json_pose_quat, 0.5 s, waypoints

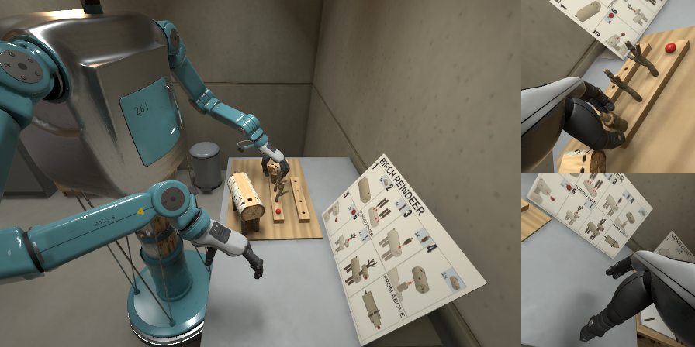R 420 -260 959, 2 0 -100, 100 2 2, 96, tips 15 -11 123, 23 100 126, 6 104 125. L 430 232 863, 4 0 -100, -100 8 -4, 41, tips 15 -19 124, 24 -75 125, 6 -74 125. Base. Camera 550 -574 1460, -17 79 -59, 97 22 1
{"right": {"position": [0.420, -0.260, 0.959], "rotation": [0.008, 0.701, 0.713, 0.008], "gripper": 0.096, "thumb": [0.015, -0.011, 0.123], "index": [0.023, 0.100, 0.126], "middle": [0.006, 0.104, 0.125]}, "left": {"position": [0.430, 0.232, 0.863], "rotation": [0.014, -0.678, 0.735, -0.015], "gripper": 0.041, "thumb": [0.015, -0.019, 0.124], "index": [0.024, -0.075, 0.125], "middle": [0.006, -0.074, 0.125]}, "base": [0.000, 0.000, 0.000]}

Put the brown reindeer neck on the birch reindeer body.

{"right": {"rotation": [0.007, 0.700, 0.714, 0.007], "index": [0.024, 0.104, 0.125], "middle": [0.006, 0.105, 0.125]}, "left": {"position": [0.430, 0.231, 0.863], "gripper": 0.021, "thumb": [0.015, -0.031, 0.124], "index": [0.024, -0.064, 0.125], "middle": [0.006, -0.064, 0.125]}}
